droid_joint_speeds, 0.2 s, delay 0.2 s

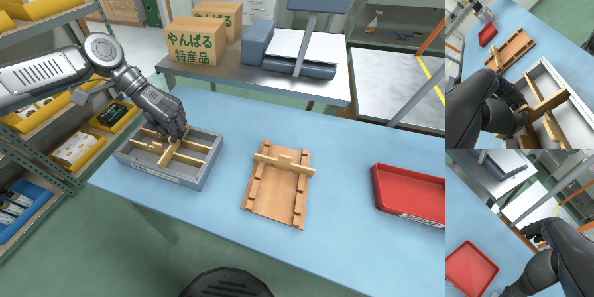R joints 131 83 -72 106 -87 102 -157, 399 -436 303, 0 0 -100, 100 0 0, 96, tips 15 -12 123, 21 106 124, 4 106 125, -13 107 122, -28 104 102. L joints 111 56 -99 95 133 -74 -73, 467 202 90, 1 -6 -100, 27 96 -6, 2, tips 16 -39 124, 21 -56 126, 5 -56 126, -13 -50 122, -27 -52 110. Torso joints 174. Base. Camera 162 11 448, 61 11 -78, 14 -99 -3

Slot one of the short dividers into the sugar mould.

[0.00, 0.00, 0.00, 0.00, 0.00, 0.00, 0.00, 0.00, 0.000, 0.000, 0.000, 0.000, 0.000, 0.000, 0.000, 0.000, 0.000, 0.000, 0.000, 0.000, 0.000, 0.000, 0.000, -0.06, -0.01, 0.00, -0.02, -0.02, 0.02, -0.04, 0.99, 0.000, 0.000, 0.000, 0.000, 0.000, 0.000, 0.000, 0.000, 0.000, 0.000, 0.000, 0.000, 0.000, 0.000, 0.000, 0.000, 0.000, 0.000, 0.00]
